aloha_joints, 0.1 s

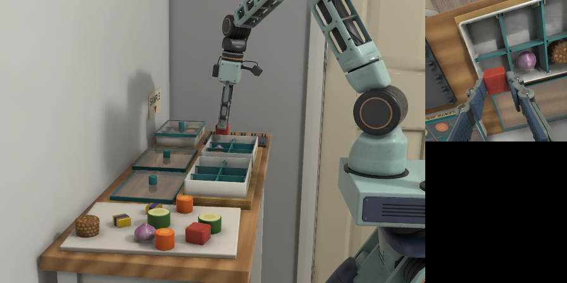R joints 24 26 -28 96 21 57 -56, 411 -357 113, 12 0 -99, 7 100 1, 37. Torso joints 325. Base. Camera 333 1313 459, 6 -97 -24, -100 -7 1
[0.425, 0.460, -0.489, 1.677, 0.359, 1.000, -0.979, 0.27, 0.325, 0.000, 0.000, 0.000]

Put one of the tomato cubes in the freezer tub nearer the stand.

[0.425, 0.459, -0.489, 1.682, 0.359, 0.996, -0.980, 0.24, 0.325, 0.000, 0.000, 0.000]
